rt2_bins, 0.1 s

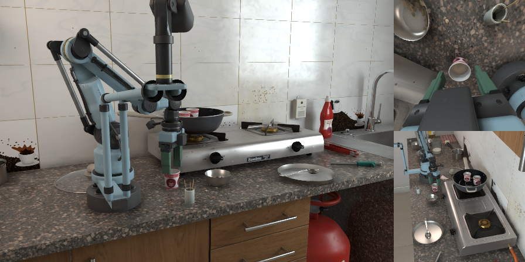R 205 40 885, 0 0 -100, -74 -67 0, 72. Camera -222 -1024 1245, 43 88 -21, 90 -44 0

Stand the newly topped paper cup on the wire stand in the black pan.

0 128 128 121 128 128 128 60
